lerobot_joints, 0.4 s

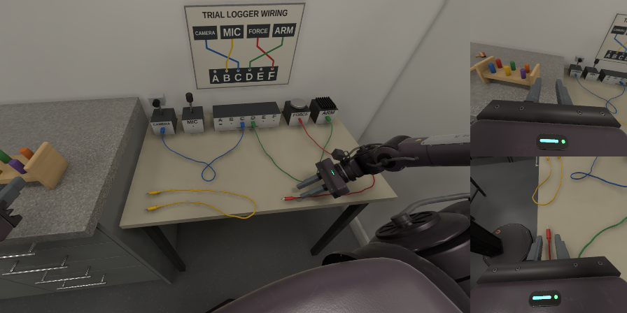R joints 19 107 -67 105 -10 50 -141, 339 -386 46, 26 74 -61, 94 -33 1, 24. L joints -26 54 28 142 -27 -31 -107, 506 261 277, 95 -20 -23, -20 -98 1, 29. Torso joints 684. Base. Head -26 48. Camera 123 -36 594, 60 -30 -74, -44 -90 0
{"right_j1.pos": 18.6, "right_j2.pos": 106.9, "right_j3.pos": -66.6, "right_j4.pos": 105.4, "right_j5.pos": -10.5, "right_j6.pos": 49.9, "right_j7.pos": -140.7, "right_grip.pos": 22, "left_j1.pos": -26.1, "left_j2.pos": 54.0, "left_j3.pos": 27.9, "left_j4.pos": 142.3, "left_j5.pos": -27.5, "left_j6.pos": -30.7, "left_j7.pos": -106.6, "left_grip.pos": 26, "t1.pos": 684.0, "forward.pos": 0.0, "left.pos": 0.0, "turn_left.pos": 0.0, "pan.pos": -26.3, "tilt.pos": 47.6}

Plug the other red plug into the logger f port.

{"right_j1.pos": 17.1, "right_j2.pos": 101.4, "right_j3.pos": -65.1, "right_j4.pos": 105.6, "right_j5.pos": -11.8, "right_j6.pos": 44.0, "right_j7.pos": -141.8, "right_grip.pos": 22, "left_j1.pos": -26.1, "left_j2.pos": 53.9, "left_j3.pos": 28.0, "left_j4.pos": 142.3, "left_j5.pos": -27.5, "left_j6.pos": -30.7, "left_j7.pos": -106.6, "left_grip.pos": 26, "t1.pos": 684.1, "forward.pos": 0.0, "left.pos": 0.0, "turn_left.pos": 0.0, "pan.pos": -26.2, "tilt.pos": 47.6}
